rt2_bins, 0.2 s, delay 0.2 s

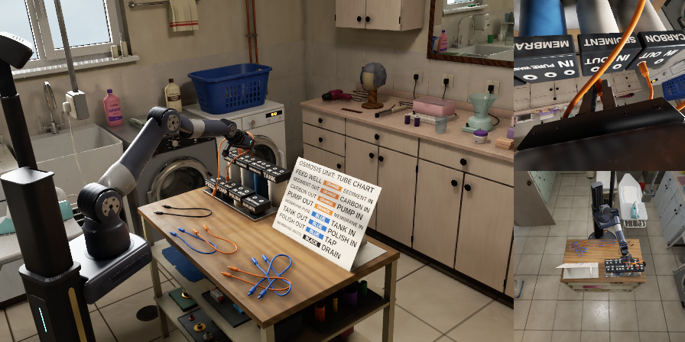R 842 -92 214, 73 -3 -69, 4 100 0, 13. Base. Camera -859 -1200 935, 78 50 -37, 51 -86 -6

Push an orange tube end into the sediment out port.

0 128 128 127 128 128 128 254 128 128 128
